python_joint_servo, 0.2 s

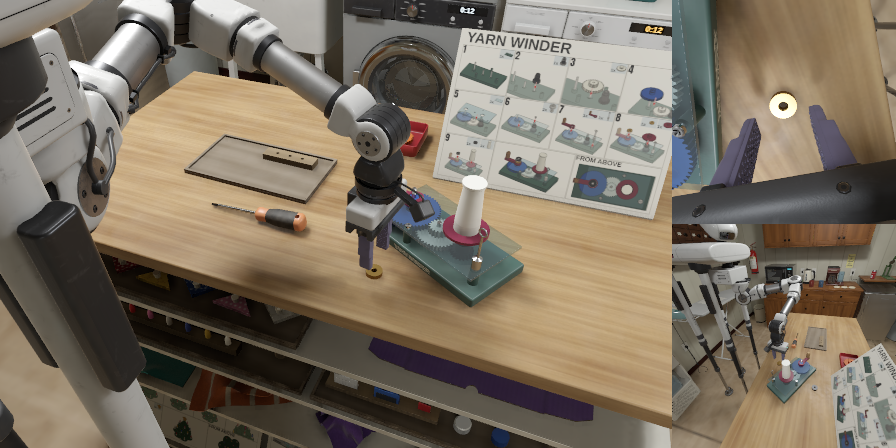R joints -18 103 107 121 87 70 -1, 555 -263 871, 0 1 -100, -98 18 0, 46. Torso joints 670. Base. Camera -60 -451 1470, 71 29 -64, 37 -93 -1
arm.servo_j([-0.306, 1.791, 1.859, 2.115, 1.522, 1.218, -0.017])
arm.gripper.move(0.046)
torso.move(0.670)
base.move(0.000, 0.000, 0.000)

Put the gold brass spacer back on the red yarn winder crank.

arm.servo_j([-0.289, 1.754, 1.913, 2.097, 1.577, 1.189, -0.035])
arm.gripper.move(0.042)
